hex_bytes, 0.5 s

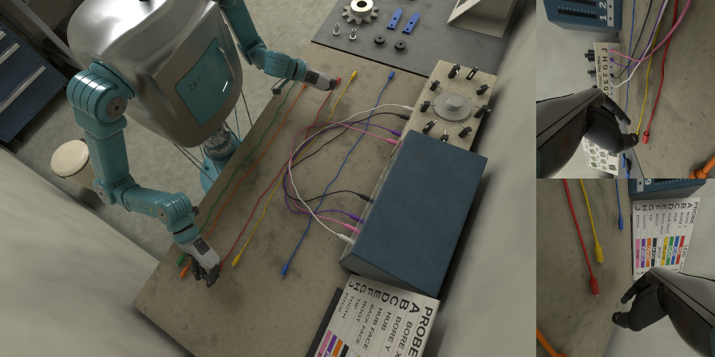R -280 760 21, -29 70 -65, 89 -5 -45, 10, tips 15 29 124, 15 65 126, 7 43 74. L 107 761 664, 43 71 56, -82 4 57, 10, tips 15 -29 124, 16 -64 125, 7 -44 74. Base. Camera 821, -12 92 38, 99 13 0

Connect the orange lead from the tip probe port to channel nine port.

7E57D68BD87D808884E5380080080080080080080080080085782D84578B80077BE66800800800800800800800800800800800800
